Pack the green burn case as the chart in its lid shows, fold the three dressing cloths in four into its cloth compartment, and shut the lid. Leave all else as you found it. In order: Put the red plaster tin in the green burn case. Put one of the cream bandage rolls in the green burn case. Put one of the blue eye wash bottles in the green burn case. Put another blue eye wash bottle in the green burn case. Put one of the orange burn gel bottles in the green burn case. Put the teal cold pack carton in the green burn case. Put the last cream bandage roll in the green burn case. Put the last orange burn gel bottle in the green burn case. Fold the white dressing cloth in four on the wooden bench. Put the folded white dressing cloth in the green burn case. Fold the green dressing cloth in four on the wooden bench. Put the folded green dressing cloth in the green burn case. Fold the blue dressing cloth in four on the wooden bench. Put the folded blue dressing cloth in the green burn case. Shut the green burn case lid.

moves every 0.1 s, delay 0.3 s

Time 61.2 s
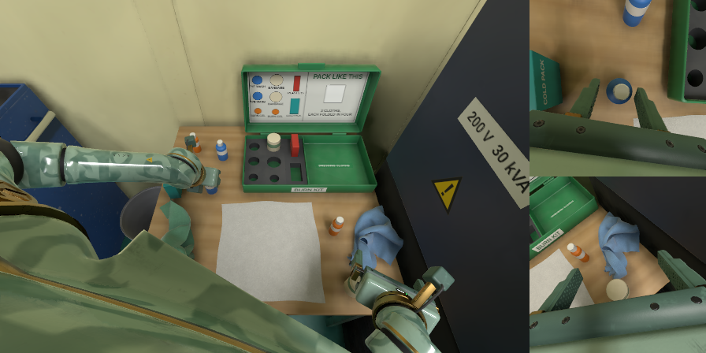C554 R562628283536567565588499452110e556611180 L457653355506589546599501486052e393571306 E529554

hold
L500500500500500500495
hold
L500499499500500500495
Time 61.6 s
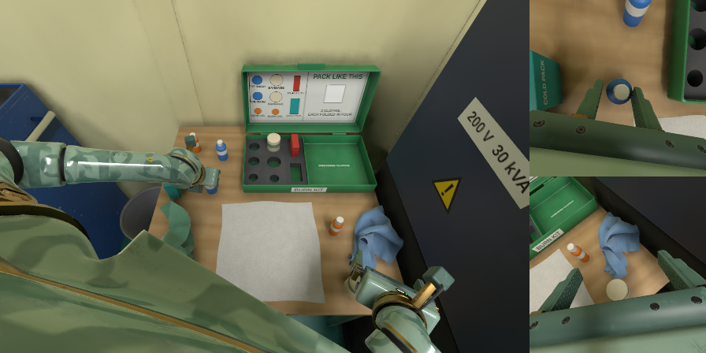C554 R562628283536567565588499452110e556611180 L457653355506589546599501486042e393571306 E529554

hold
hold
hold
L500497500500500500495
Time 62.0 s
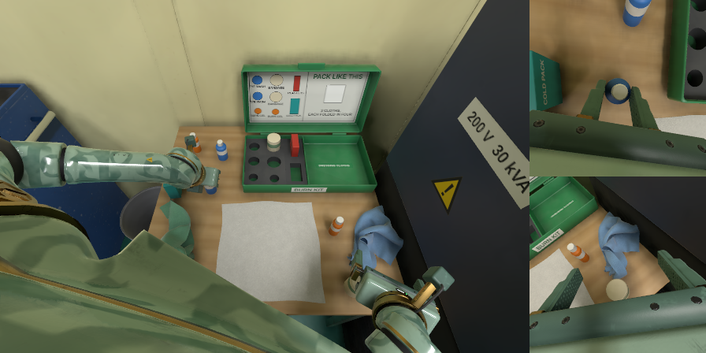C554 R562628283536567565588499452110e556611180 L457653355506589546599501486035e393571306 E529554

L500493500
L500487500
L501482500
L501477501
L503475502
